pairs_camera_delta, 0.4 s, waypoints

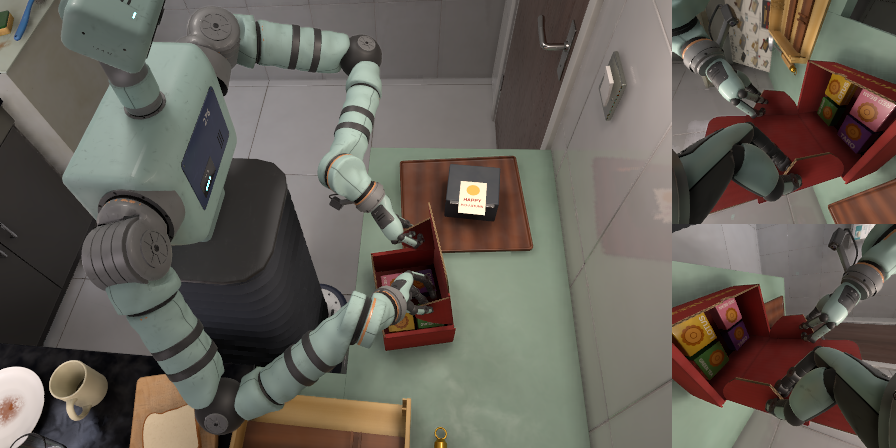R 173 144 949, 75 41 52, 10 -85 52, 5, tips 12 24 104, 18 34 102, 3 48 104. L 158 21 1031, 72 19 66, -29 -79 54, 6, tips 12 -25 104, 15 -36 103, 3 -51 104. Base. Camera 1873, -12 -53 -84

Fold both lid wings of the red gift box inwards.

R: position x=-2 y=-1 z=+2 rotation rx=-0.3 ry=-1.8 rz=-2.7 grip=-5 thumb thumb_x=+2 thumb_y=+12 thumb_z=-3 index index_x=-1 index_y=-5 index_z=-3 middle middle_x=+0 middle_y=+1 middle_z=+0 | L: position x=-2 y=+3 z=-2 rotation rx=+0.4 ry=+1.6 rz=+2.7 grip=-6 thumb thumb_x=+1 thumb_y=-10 thumb_z=-3 index index_x=+1 index_y=+7 index_z=-3 middle middle_x=+0 middle_y=+0 middle_z=+0
